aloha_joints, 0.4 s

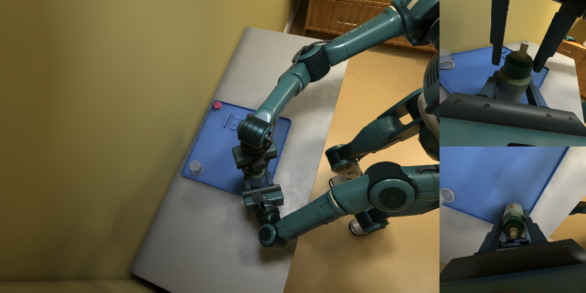R joints 68 5 -54 60 -127 104 132, 569 -50 112, 1 1 -100, -100 -1 -1, 54. L joints 77 -19 135 33 -55 -91 52, 567 -53 63, -8 -97 -22, -100 8 0, 52. Torso joints 384. Base. Camera 648 237 886, 0 -44 -90, -96 26 -13
[1.335, -0.340, 2.361, 0.582, -0.961, -1.590, 0.913, 0.48, 1.184, 0.088, -0.946, 1.050, -2.219, 1.819, 2.307, 0.49, 0.384, 0.000, 0.000, 0.000]

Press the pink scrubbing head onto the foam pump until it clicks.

[1.335, -0.341, 2.361, 0.580, -0.962, -1.583, 0.915, 0.39, 1.205, 0.109, -0.949, 1.065, -2.213, 1.848, 2.291, 0.49, 0.384, 0.000, 0.000, 0.000]
